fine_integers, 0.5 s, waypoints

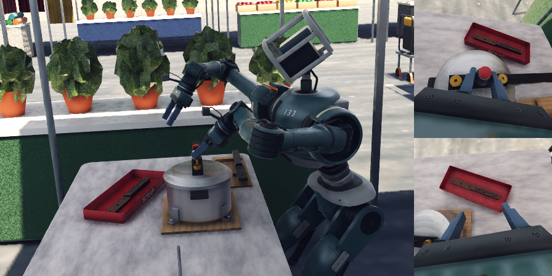R 450 -299 278, 56 -5 -83, -6 -100 2, 80. L 422 -35 222, 65 -37 -67, -49 -87 0, 31. Base. Camera 888 1583 793, -28 -91 -30, -95 31 -5
45013,-29898,27804,29691,-781,9108,7990,42196,-3548,22222,26015,-6843,11582,3127,0,0,0

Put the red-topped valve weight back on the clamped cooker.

45003,-29912,27804,29695,-783,9108,7990,42292,-3612,21174,26015,-6842,11580,8,0,-1,0
